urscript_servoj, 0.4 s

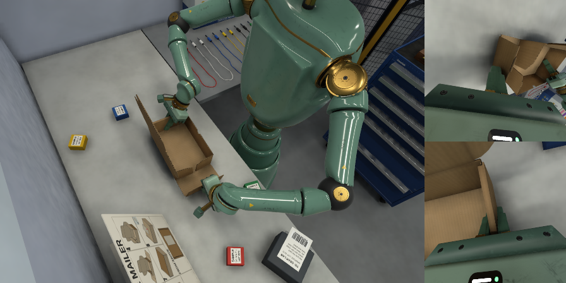R joints 65 32 -97 105 52 -84 110, 475 -118 23, 50 1 -86, 2 -100 0, 10. L joints 53 51 -66 88 115 -74 47, 469 221 59, 1 -53 -85, 2 -85 53, 0. Torso joints 401. Base. Camera 697 507 945, -33 -43 -84, -87 48 10
servoj([1.1274, 0.5655, -1.6905, 1.8264, 0.9072, -1.4645, 1.9178]) # right
rq_move(231) # right
servoj([0.9307, 0.8925, -1.1562, 1.5422, 2.0143, -1.2951, 0.8183]) # left
rq_move(255) # left
set_torso([0.401])
set_base([0.000, 0.000, 0.0000])

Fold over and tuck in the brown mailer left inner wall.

servoj([1.1154, 0.5602, -1.6966, 1.8172, 0.8731, -1.4575, 1.9284]) # right
servoj([0.8560, 0.9301, -1.0836, 1.6569, 1.9970, -1.1165, 0.7854]) # left
rq_move(190) # left
set_base([0.000, 0.000, -0.0001])
